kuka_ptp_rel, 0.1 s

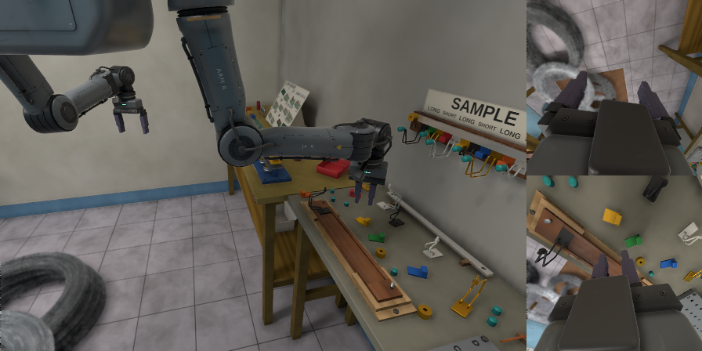R joints 3 5 70 86 -31 -85 -24, 244 -635 946, 9 -7 -99, -28 -96 4, 26. L joints 14 -4 8 89 -25 -104 18, 505 239 1031, 0 0 -100, 0 -100 0, 94. Torso joints 667. Base. Camera -493 -440 1387, 88 13 -46, 15 -99 0

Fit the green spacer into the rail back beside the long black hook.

R: PTP_REL {A1 -0.43, A2 4.60, A3 -1.35, A4 -7.41, A5 -0.13, A6 2.35, A7 -2.32}
